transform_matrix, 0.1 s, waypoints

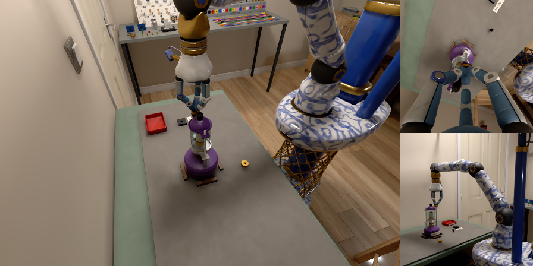R 598 -45 249, 1 0 -100, -97 23 -1, 0, tips 0 -9 147, 6 3 146, -7 2 146. Base. Camera 804 342 567, -35 -62 -70, -86 51 -2
matrix: -0.234 -0.972 0.013 0.598 -0.972 0.234 -0.002 -0.045 -0.001 -0.013 -1.000 0.249; gripper: 0.000; thumb: 0.000 -0.009 0.147; index: 0.006 0.003 0.146; middle: -0.007 0.002 0.146
base: 0.000 0.000 0.000

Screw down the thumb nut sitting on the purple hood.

matrix: -0.624 -0.781 0.012 0.598 -0.781 0.624 -0.008 -0.045 -0.001 -0.014 -1.000 0.243; thumb: 0.000 -0.001 0.144; index: -0.004 -0.002 0.141; middle: 0.003 -0.003 0.141
base: 0.000 0.001 0.000
